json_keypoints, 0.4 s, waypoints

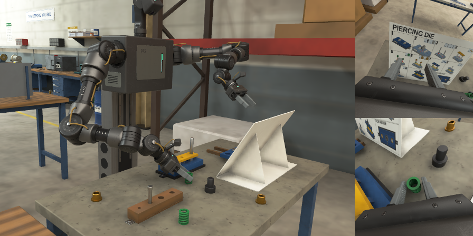R 535 -209 29, 54 57 -62, 72 -69 0, 40. L 582 216 280, 82 -7 -57, -8 -100 0, 60. Camera 1187 -1156 506, -59 78 -21, 79 61 4
{"right": {"points": [470.2, -277.2, 104.1, 513.1, -188.4, 29.4, 556.7, -230.0, 29.3]}, "left": {"points": [484.5, 223.5, 348.5, 579.2, 175.7, 279.6, 585.6, 255.4, 279.5]}}

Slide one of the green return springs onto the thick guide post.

{"right": {"points": [470.5, -277.1, 110.0, 520.4, -195.0, 35.3, 549.7, -222.6, 35.4]}, "left": {"points": [483.5, 223.2, 348.3, 578.2, 175.5, 279.4, 584.6, 255.2, 279.3]}}
